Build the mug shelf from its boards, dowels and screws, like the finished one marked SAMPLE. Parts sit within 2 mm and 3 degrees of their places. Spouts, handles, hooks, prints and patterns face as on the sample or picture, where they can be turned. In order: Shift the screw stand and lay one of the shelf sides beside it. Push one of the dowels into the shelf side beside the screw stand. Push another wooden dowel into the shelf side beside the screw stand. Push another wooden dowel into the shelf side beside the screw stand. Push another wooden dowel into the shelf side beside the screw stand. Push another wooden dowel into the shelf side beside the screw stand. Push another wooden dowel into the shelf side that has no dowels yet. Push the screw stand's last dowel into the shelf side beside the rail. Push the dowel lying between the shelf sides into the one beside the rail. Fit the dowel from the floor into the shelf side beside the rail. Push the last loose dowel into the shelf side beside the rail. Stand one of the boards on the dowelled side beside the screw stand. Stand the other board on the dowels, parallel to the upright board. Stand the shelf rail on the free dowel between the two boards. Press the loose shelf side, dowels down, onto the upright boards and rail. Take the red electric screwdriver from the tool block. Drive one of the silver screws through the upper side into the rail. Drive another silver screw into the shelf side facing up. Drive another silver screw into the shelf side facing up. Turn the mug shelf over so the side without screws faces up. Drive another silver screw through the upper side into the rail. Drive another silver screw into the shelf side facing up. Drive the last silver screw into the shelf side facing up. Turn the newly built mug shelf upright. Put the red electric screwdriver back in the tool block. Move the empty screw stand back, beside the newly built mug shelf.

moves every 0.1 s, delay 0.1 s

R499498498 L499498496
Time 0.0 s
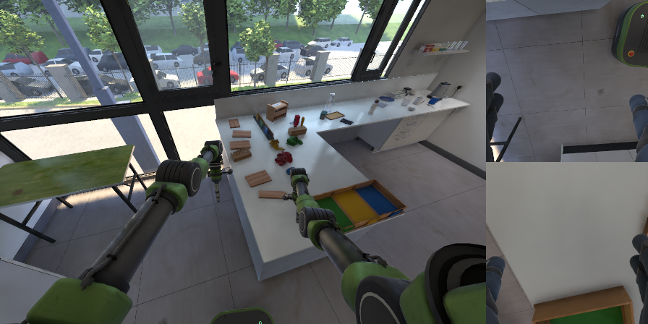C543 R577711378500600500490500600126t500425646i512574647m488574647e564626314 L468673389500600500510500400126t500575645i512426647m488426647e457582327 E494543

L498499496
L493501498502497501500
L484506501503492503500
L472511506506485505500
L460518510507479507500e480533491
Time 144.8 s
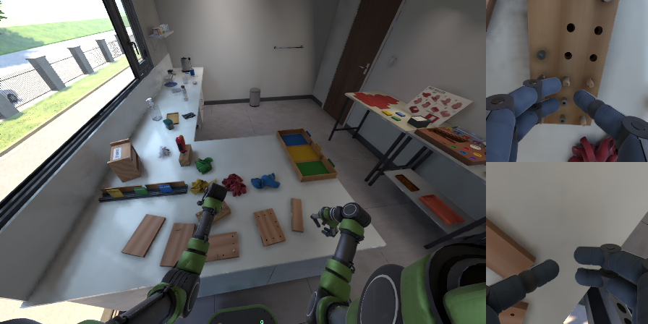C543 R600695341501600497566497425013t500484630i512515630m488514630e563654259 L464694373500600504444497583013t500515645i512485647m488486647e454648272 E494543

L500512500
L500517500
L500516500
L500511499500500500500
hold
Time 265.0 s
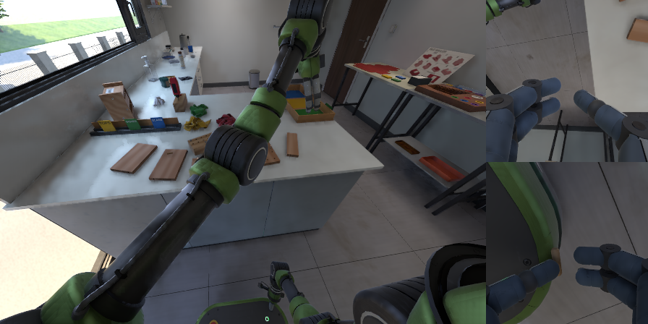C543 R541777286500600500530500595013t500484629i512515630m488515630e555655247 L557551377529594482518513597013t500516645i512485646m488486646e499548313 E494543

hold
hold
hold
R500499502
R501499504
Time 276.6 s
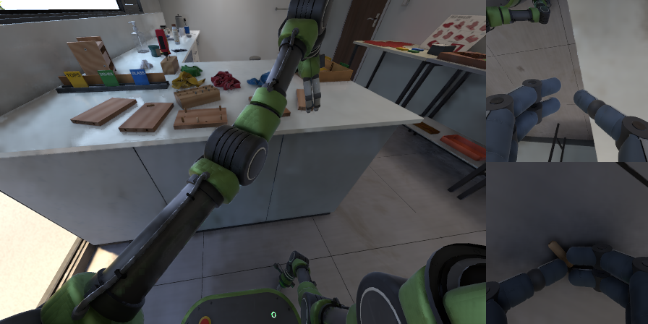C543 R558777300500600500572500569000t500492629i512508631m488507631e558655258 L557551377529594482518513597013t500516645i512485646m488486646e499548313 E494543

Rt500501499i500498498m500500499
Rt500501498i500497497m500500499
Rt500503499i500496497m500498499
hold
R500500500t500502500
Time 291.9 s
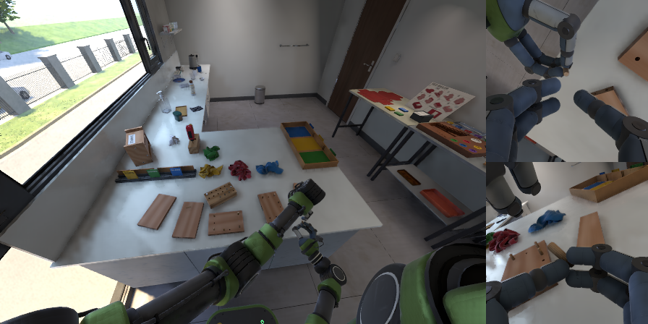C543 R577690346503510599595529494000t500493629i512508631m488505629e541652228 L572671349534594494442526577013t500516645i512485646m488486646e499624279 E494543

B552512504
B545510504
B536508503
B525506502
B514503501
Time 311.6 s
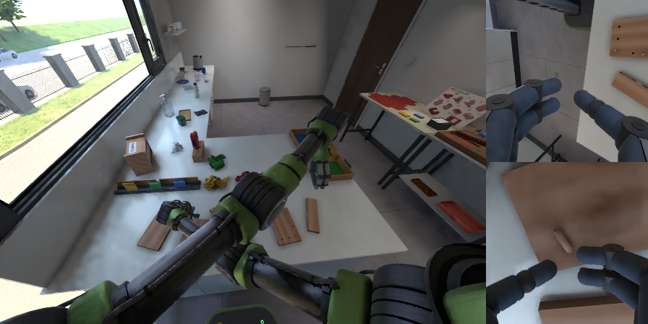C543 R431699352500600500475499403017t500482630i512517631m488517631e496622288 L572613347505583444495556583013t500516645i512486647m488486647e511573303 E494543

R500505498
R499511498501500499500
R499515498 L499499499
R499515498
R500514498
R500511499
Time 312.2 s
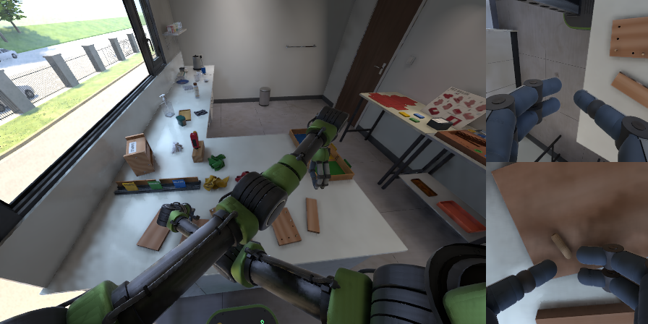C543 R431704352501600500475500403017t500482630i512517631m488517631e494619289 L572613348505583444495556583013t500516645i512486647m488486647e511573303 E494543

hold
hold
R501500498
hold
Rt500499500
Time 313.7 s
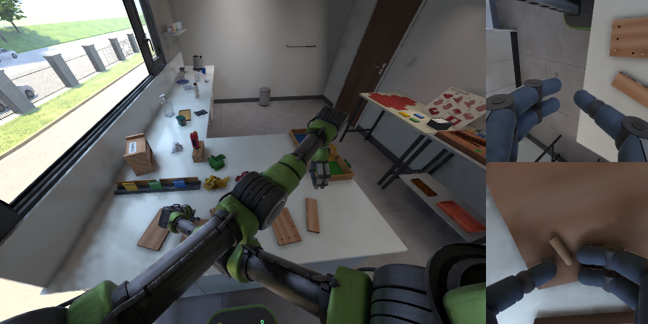C543 R431707352501600500475501403017t500482629i512517631m488517631e491614290 L572613348505583444495556583013t500516645i512486647m488486647e511573303 E494543

hold
Rt500499501
hold
hold
hold
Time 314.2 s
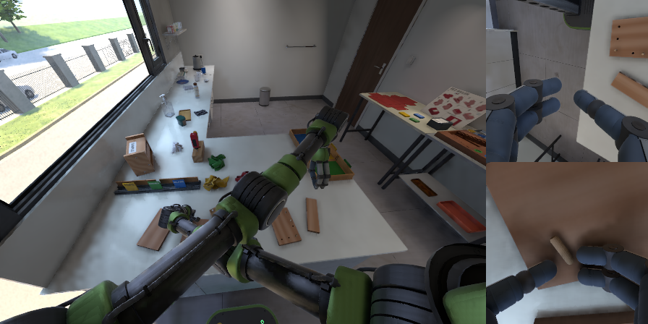C543 R431707352501600500475501403018t500482629i512517631m488517631e491614290 L572613348505583444495556583013t500516645i512486647m488486647e511573303 E494543

hold
hold
hold
hold
hold
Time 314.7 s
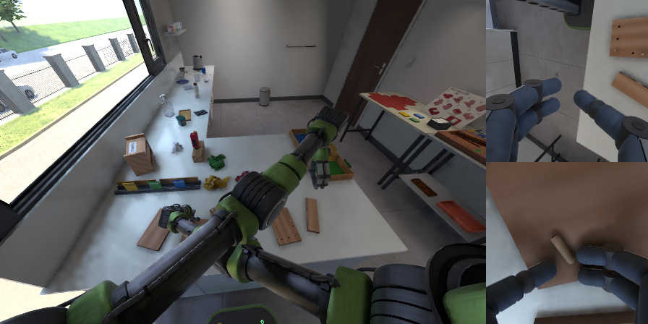C543 R431706352500600500475501403018t500482629i512517631m488517631e491614290 L572613348505583444495556583013t500516645i512486647m488486647e511573303 E494543

Rt500499501
hold
hold
hold
hold
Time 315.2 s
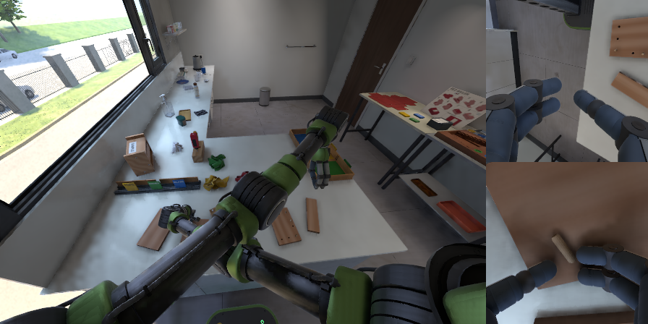C543 R431706352500600501475501403018t500482629i512517631m488517631e491614290 L572613348505583444495556583013t500516645i512486647m488486647e511573303 E494543

hold
hold
hold
hold
hold
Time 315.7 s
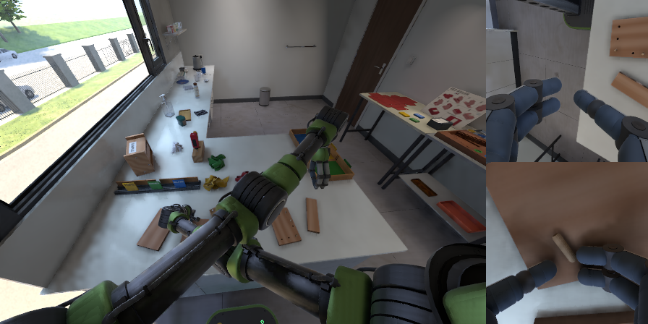C543 R431706352500600501475501403018t500482629i512517631m488517631e491614290 L572613348505583444495556583013t500516645i512486647m488486647e511573303 E494543

hold
hold
hold
hold
hold
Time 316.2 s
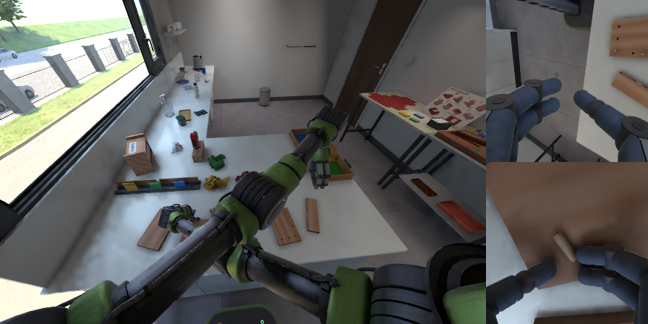C543 R431706352500600501475501403018t500482629i512517631m488517631e491614290 L572613348505583444495556583013t500516645i512486647m488486647e511573303 E494543

hold
hold
hold
hold
hold
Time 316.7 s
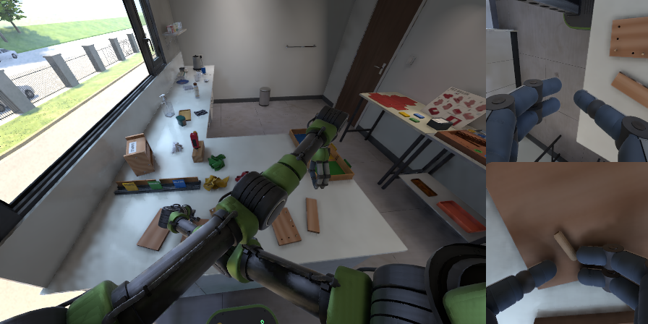C543 R431706352500600501475501403018t500482629i512517631m488517631e491614290 L572613348505583444495556583013t500516645i512486647m488486647e511573303 E494543

hold
hold
hold
Rt500505501i500495500m500495500
Rt500505500
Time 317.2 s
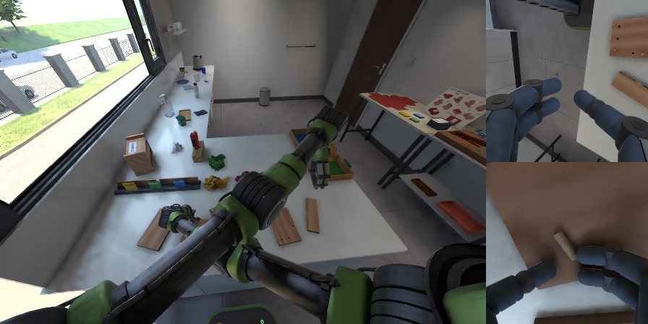C543 R431706352500600501475501403018t500482629i512517631m488517631e491614290 L572613348505583444495556583013t500516645i512486647m488486647e511573303 E494543

R502499498t500505500i500495500m500495500
Rt500505500i500495500m500495500
Rt500505500i500495500m500495500
Rt500505500i500495500m500495500
Rt500505500i500495500m500495500
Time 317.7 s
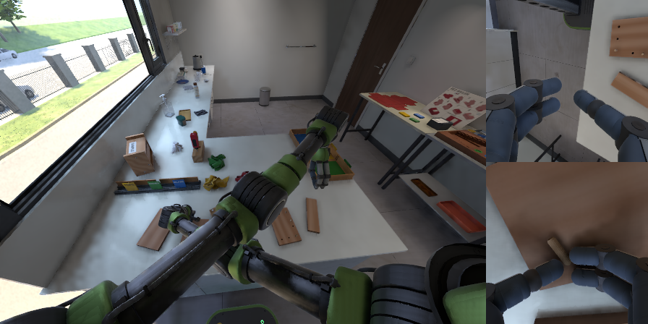C543 R431706352500600500475500403004t500489630i512510631m488510631e492616290 L572613348505583444495556583013t500516645i512486647m488486647e511573303 E494543

Rt500501499i500499499m500499499
R500500498t500502498i500498498m500499499
Rt500502498i500497497m500499498
Rt500503499i500496498m500498499
R501499499
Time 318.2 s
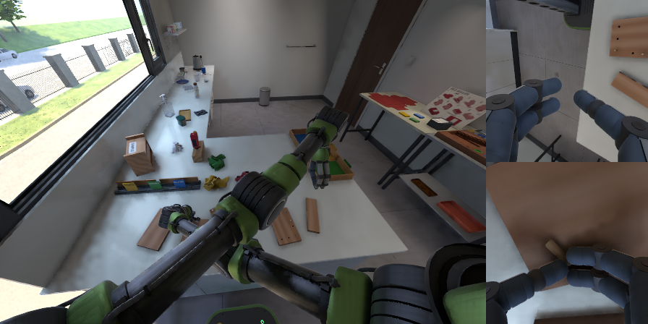C543 R431707351501600500475500403000t500492628i512508631m488506630e492616290 L572613348505583444495556583013t500516645i512486647m488486647e511573303 E494543

R501499499
R501500499
Ri500495498
hold
hold
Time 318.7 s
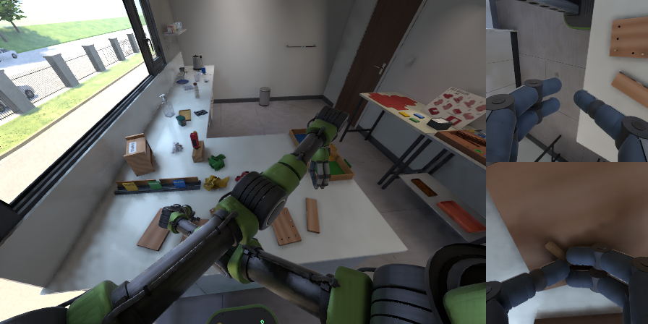C543 R431707352500600500475500403000t500493628i512508631m488505629e491615290 L572613348505583444495556583013t500516645i512486647m488486647e511573303 E494543

hold
hold
hold
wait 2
R501499498
hold
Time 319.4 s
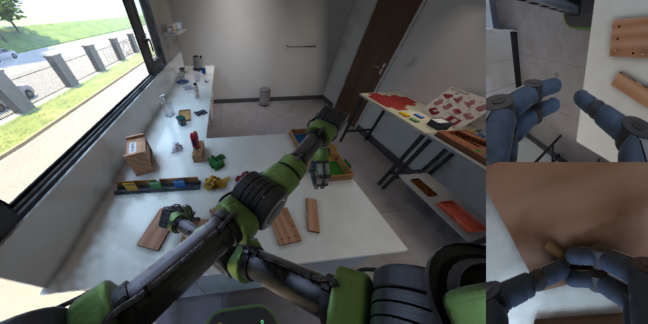C543 R431707352501600500475500403000t500493629i512508631m488505629e491615290 L572613348505583444495556583013t500516645i512486647m488486647e511573303 E494543

hold
hold
R501500499
hold
hold
hold
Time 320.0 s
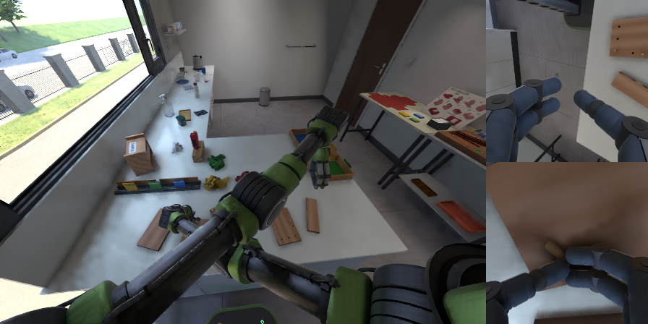C543 R431707352501600500475500403000t500493629i512508631m488505629e492615290 L572613348505583444495556583013t500516645i512486647m488486647e511573303 E494543

R500496499
R500492498
R500489498t500501500i500495496m500499500
R501487498
R501486499
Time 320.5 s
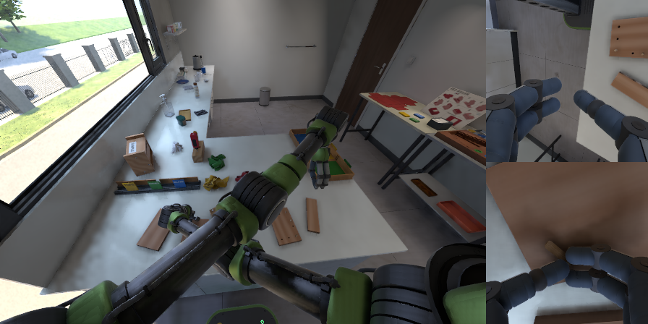C543 R431705351501600500475500403000t500493629i512508632m488505629e493618289 L572613348505583444495556583013t500516645i512486647m488486647e511573303 E494543

R501487499
hold
hold
hold
hold
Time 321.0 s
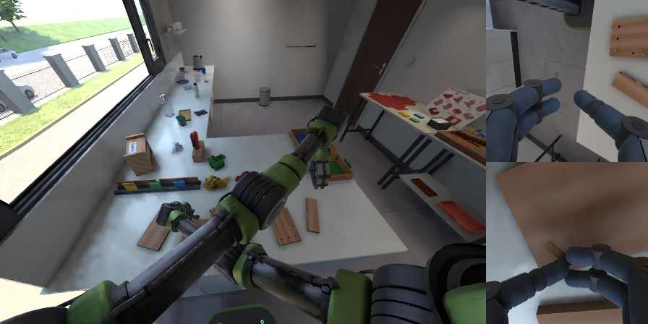C543 R431701351500600500475500403000t500493629i512508631m488504629e495621288 L572613348505583444495556583013t500516645i512486647m488486647e511573303 E494543

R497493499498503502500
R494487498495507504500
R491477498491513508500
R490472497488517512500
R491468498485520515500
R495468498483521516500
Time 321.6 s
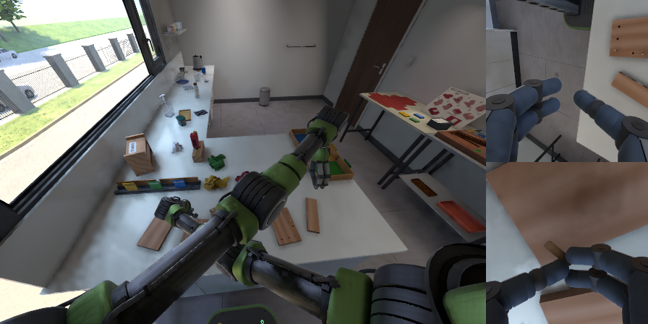C543 R428695351492599493464490407000t500493629i512508631m488504629e495620290 L572613348505583444495556583013t500516645i512486647m488486647e511573303 E494543

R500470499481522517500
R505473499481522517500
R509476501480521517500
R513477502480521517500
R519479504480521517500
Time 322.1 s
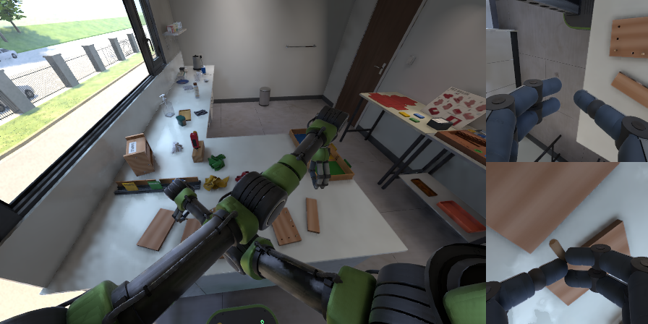C543 R427683350464590475444458428000t500492630i512507630m488504629e502623294 L572613348505583444495556583013t500516645i512486647m488486647e511573303 E494543

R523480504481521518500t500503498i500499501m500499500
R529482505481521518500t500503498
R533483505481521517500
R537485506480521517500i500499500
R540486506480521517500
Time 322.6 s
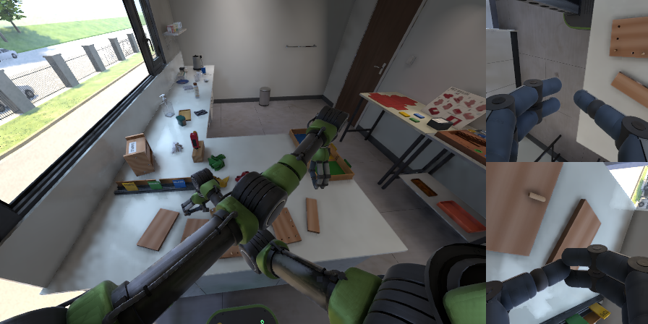C543 R437675352434569469442428462000t500494629i512504630m488504630e517632296 L572613348505583444495556583013t500516645i512486647m488486647e511573303 E494543

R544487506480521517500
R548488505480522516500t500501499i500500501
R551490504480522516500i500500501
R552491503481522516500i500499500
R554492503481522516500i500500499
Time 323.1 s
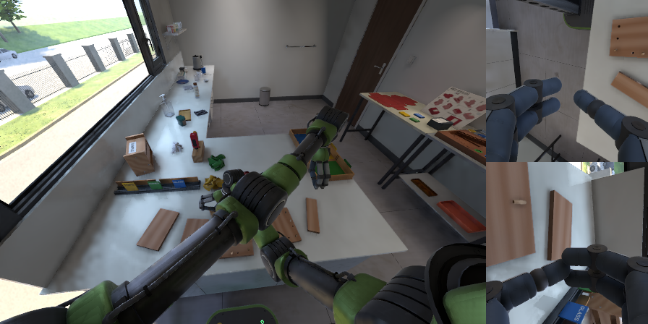C543 R455669355412542477456410502000t500494629i512504630m488504630e533641291 L572613348505583444495556583013t500516645i512486647m488486647e511573303 E494543

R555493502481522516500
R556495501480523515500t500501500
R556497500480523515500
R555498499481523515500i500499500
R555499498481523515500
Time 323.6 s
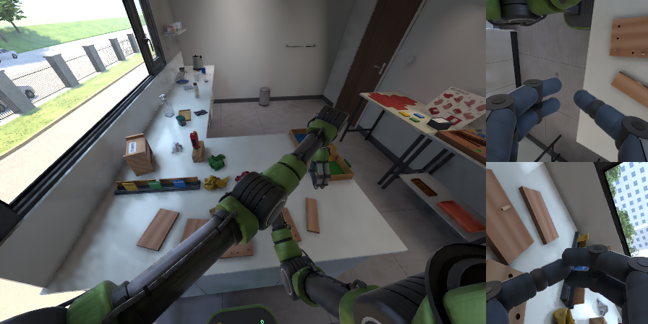C543 R477666357402518500484409538000t500494629i512505629m488504630e548649279 L572613348505583444495556583013t500516645i512486647m488486647e511573303 E494543

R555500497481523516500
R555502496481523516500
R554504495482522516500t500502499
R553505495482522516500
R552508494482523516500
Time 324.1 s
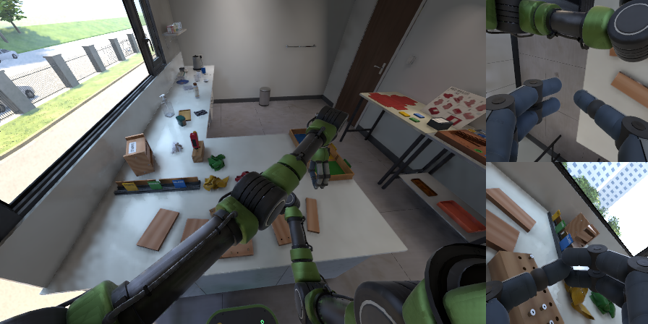C543 R501666357405500531520423561000t500494629i512504630m488504630e555654264 L572613348505583444495556583013t500516645i512486647m488486647e510573303 E494543

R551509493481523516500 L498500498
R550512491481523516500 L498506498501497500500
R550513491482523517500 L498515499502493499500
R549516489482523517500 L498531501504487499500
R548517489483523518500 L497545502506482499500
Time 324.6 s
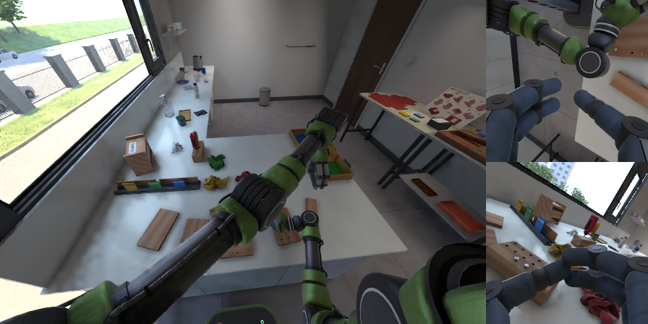C543 R523670356421492561556450566000t500494629i512504630m488504630e555655250 L572615348506583445493555583013t500516645i512486647m488486647e510576303 E494543

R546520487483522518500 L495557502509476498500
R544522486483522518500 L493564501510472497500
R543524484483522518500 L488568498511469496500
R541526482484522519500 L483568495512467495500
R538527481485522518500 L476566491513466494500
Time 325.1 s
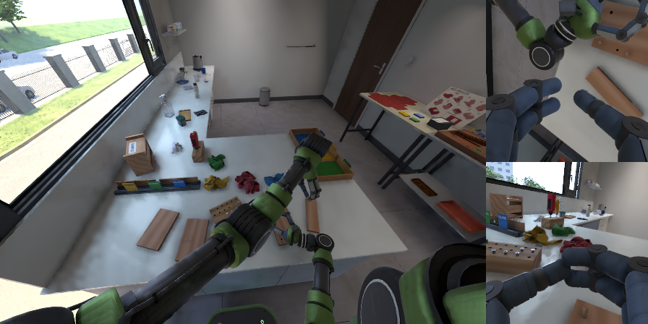C543 R543678351447493584584484552000t500494629i512504630m488504630e550655239 L571638350525588460466547582013t500516645i512486647m488486647e504603297 E494543

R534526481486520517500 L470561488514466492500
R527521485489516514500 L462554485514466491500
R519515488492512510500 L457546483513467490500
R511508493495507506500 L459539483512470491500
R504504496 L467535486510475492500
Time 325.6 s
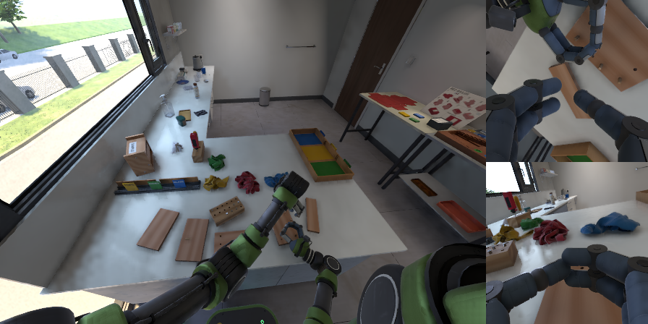C543 R558688345471501596595512529000t500494629i512504630m488504630e544653234 L559663346547588496434538565013t500516645i512486647m488486647e487634279 E494543

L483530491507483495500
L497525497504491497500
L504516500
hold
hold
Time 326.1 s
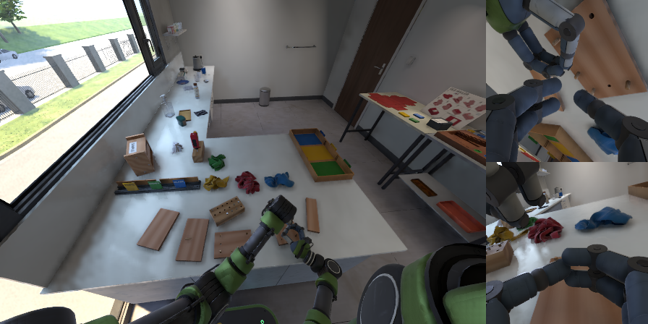C543 R560690344474503597596515525000t500494629i512504630m488504630e544653233 L552675344552584516423538551013t500516645i512486647m488486647e477644268 E494543

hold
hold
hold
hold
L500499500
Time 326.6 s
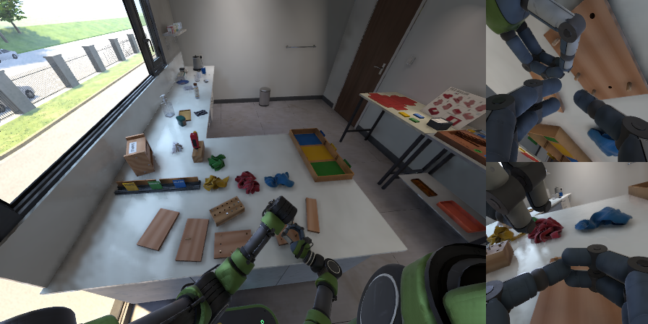C543 R559690344474503597596515525000t500494629i512504630m488504630e544653233 L553676344552584516423538551013t500516645i512486647m488486647e477644268 E494543

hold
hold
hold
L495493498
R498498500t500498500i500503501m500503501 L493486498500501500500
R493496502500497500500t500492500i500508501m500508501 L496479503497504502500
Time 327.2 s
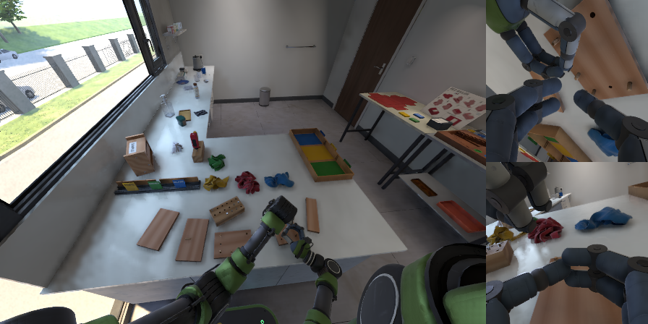C543 R559690344474503597596515525000t500494629i512504630m488504630e544653233 L552676344552584516423538551013t500516645i512486647m488486647e477644268 E494543

R485492506500494500500t500488501i500512501m500512501 L504475512494509506500
R472487511501488500500 L516471524489515509500
R459483517501483500500m500507500 L525468533486520512500
R447481519500478499500t500497500i500503500 L527460535483523513500
R440480519499474497500 L522451533483524512500
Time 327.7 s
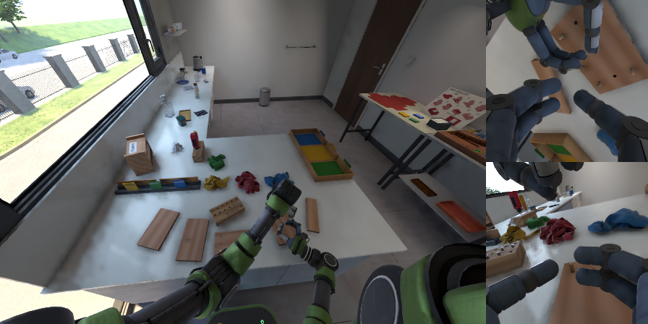C543 R552686348464502593592515536015t500483630i512516631m488516631e547654235 L556666350546589500428537558013t500516645i512486647m488486647e486635280 E494543

R434482517498472494500 L512442526483523510500
R431484515498471491500 L504439519484522509500
R429488512497472488500 L498441512486519507500
R428492510496472486500 L495447507488516505500
R428496508496473483500 L494459503491512503500
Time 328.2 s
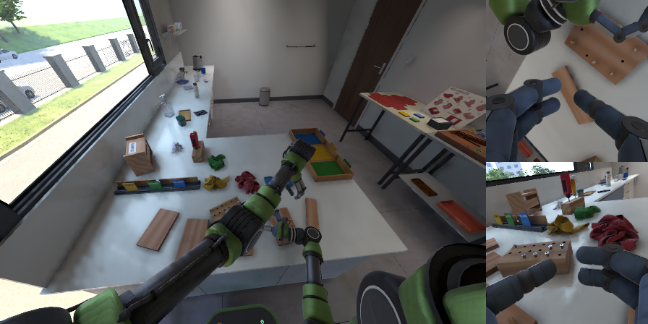C543 R524680355432509573574509567018t500482630i512517631m488517631e554655244 L561644360526590466443543570013t500516645i512486647m488486647e501601301 E494543

R427498507496474481500 L494470501493509502500
R427500506496475477500 L496483500
R427502506497477475500 L497492499
R427503505497479472500
R426504505498482470500
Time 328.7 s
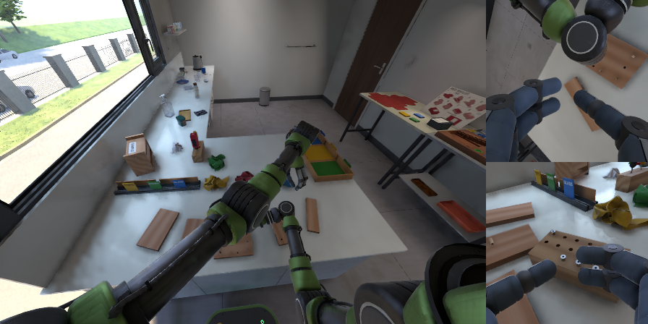C543 R494680358417534544546498589018t500482630i512517631m488517631e554654262 L559632361518587455450548572013t500516645i512486647m488486647e503585307 E494543

R425503504498485468500
R425503503498489466500
R425503500498493465500
R425504495497498464500
R427507486495504464500
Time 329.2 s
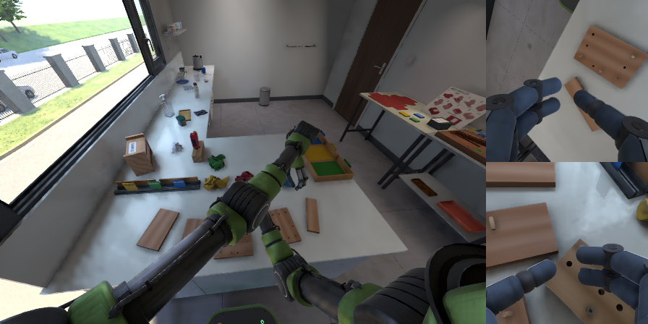C543 R464683359434570526522486596018t500482630i512517631m488517631e539647283 L559632361518587455450548572013t500516645i512486647m488486647e503585306 E494543

R433511476492509465500
R445519463488513468500
R458526453484516471500
R473530449482517476500
R485529451482516481500
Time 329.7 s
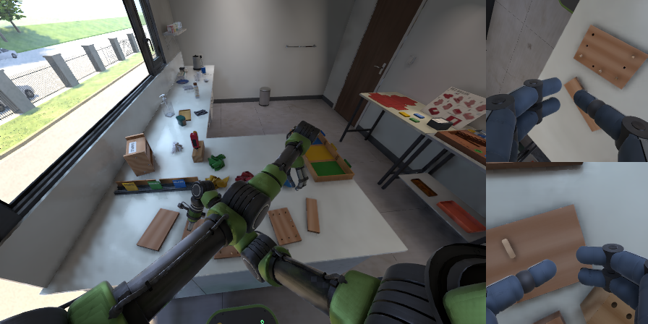C543 R439690349478596518526488596018t500482630i512517631m488517631e515633292 L560632361518587455450548572013t500516645i512486647m488486647e504585306 E494543

R494523461485513486500
R498517472489510491500
R500509483
hold
hold
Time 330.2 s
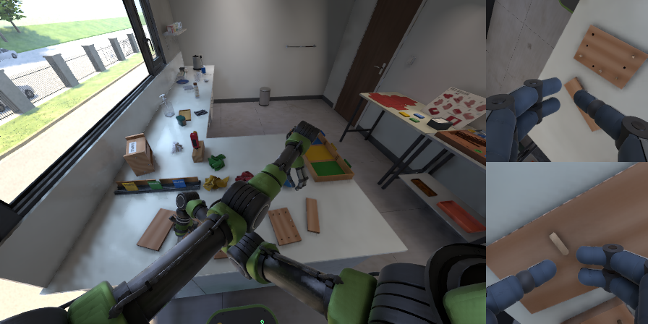C543 R436700334500600501542500591018t500482630i512517631m488517631e506628292 L560632361518587455450548572013t500516645i512486647m488486647e504585306 E494543

hold
R500499499500500500500
hold
R500502499
R499507499
R499512499
R499514499500499500500
